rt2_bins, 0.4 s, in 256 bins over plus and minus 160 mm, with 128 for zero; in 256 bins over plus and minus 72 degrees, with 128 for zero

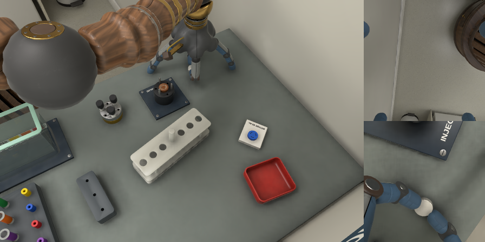R 699 -9 6, 0 0 -100, -14 99 0, 20, tips 0 -20 163, 127 0 171, 0 20 163, -126 0 171. L 467 357 109, 0 -1 -100, 0 -100 1, 195, tips 0 110 179, 110 0 179, 0 -110 179, -110 0 179. Base. Camera 688 -595 688, -1 50 -86, 100 6 2

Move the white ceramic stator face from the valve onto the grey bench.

0 128 128 128 128 128 128 221 128 124 129 128 128 128 128 133 129 128 128 128 128 128 128 128 128 128 0 128 128 128 128 128 128 128 128 128 128 128 128 128 128 128
